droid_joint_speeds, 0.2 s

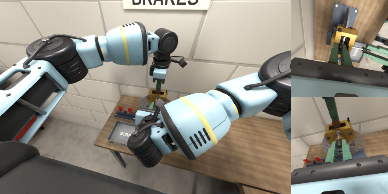R joints 129 -2 -114 121 33 -105 128, 469 37 213, 94 0 -34, 0 -100 0, 14. L joints 127 12 -94 73 102 -92 -30, 560 37 236, 0 1 -100, -100 1 0, 9. Torso joints 425. Base. Head 13 44. Camera 185 18 538, 70 16 -69, 22 -98 0

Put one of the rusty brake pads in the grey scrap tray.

[-0.01, -0.01, 0.02, 0.03, 0.02, -0.05, 0.01, 1.00, 0.00, -0.01, 0.00, -0.03, 0.00, 0.00, -0.02, 0.92, -0.001, -0.002, 0.000, 0.00, 0.00, 0.00]
